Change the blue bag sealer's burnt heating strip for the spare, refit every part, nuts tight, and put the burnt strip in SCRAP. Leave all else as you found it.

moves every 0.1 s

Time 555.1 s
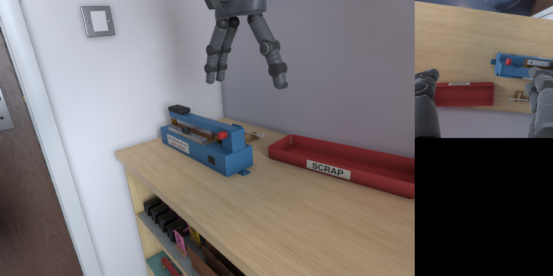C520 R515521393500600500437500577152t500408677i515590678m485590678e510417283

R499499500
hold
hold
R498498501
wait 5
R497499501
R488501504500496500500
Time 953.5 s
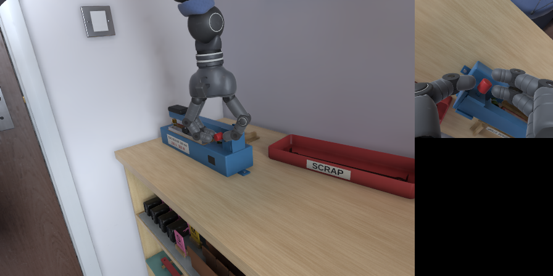C520 R499560406502600501407501537024t500476658i515521659m485524660e526440304

R490499495
R487499493
R492499489499502501500
R503501485499505502500
R511501488499505502500
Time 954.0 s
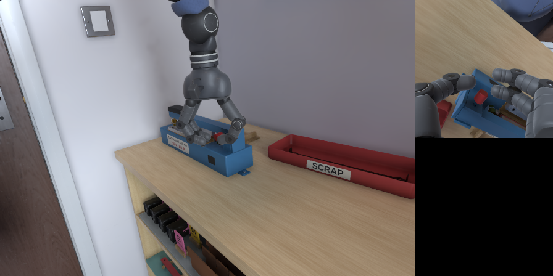C520 R496560400501600501409500541024t500476659i515522660m485523660e527441300

R513500498e502502496
R510499506
R508498508
R506499506
R504499504
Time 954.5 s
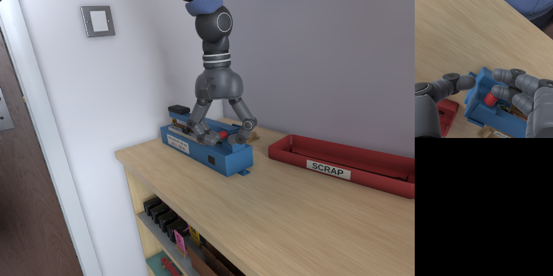C520 R502560401500600500409500542024t500476659i515522660m485524661e527441300

R500498500m500498499
R495497497
R490496493m500497499
R488494491
R487494490m500499500
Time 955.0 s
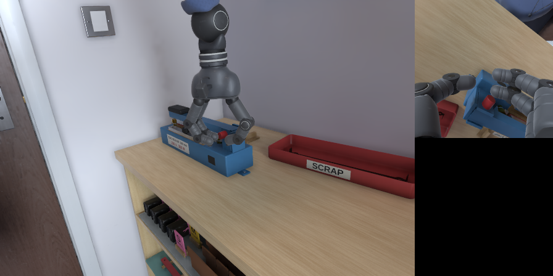C520 R499559398500600500409500542023t500476659i515522660m485522660e527441297

R488494491m500501500
R490496493
hold
hold
hold
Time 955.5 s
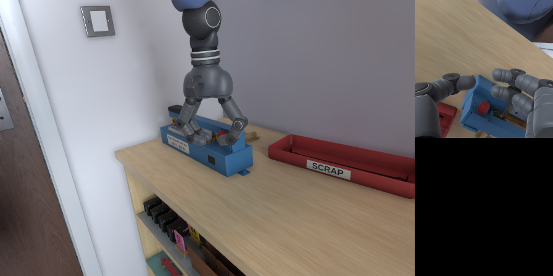C520 R496558395500600500410500543024t500476659i515522660m485523660e527440295

R494486497e495491495
R489473493e490484490
R486468492
R487469493
R488470494
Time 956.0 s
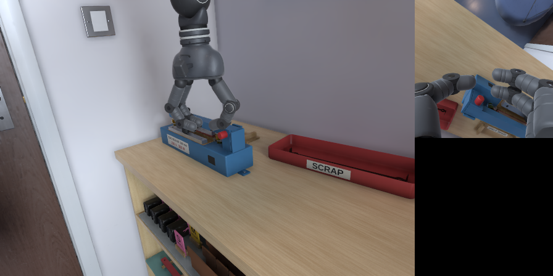C520 R491546392500600500410500543024t500476659i515522660m485523660e523433290

R489472494
R492482496
hold
hold
hold
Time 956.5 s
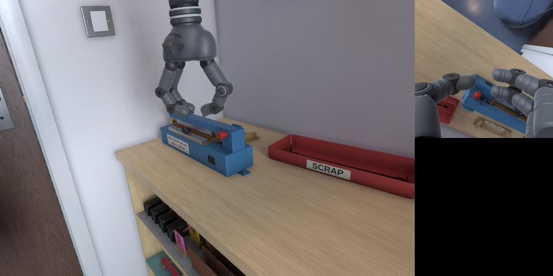C520 R489538390500600500410500543024t500476659i515522660m485523660e521430287

hold
hold
hold
hold
hold
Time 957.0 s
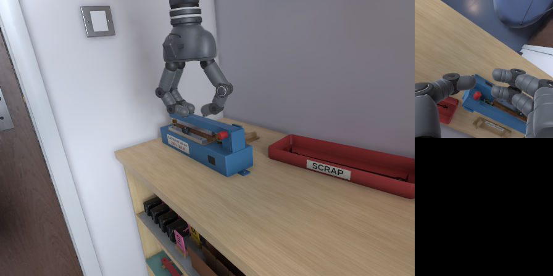C520 R489538390500600500410500543024t500476659i515522660m485523660e521430287

hold
hold
hold
hold
hold
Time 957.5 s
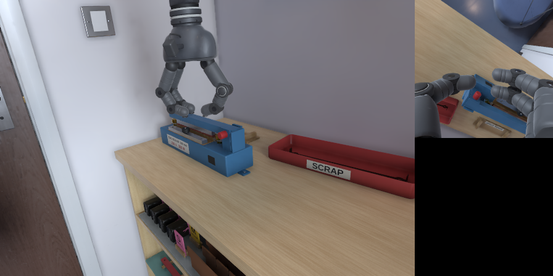C520 R489538390500600500410500543024t500476659i515522660m485523660e521430287

done
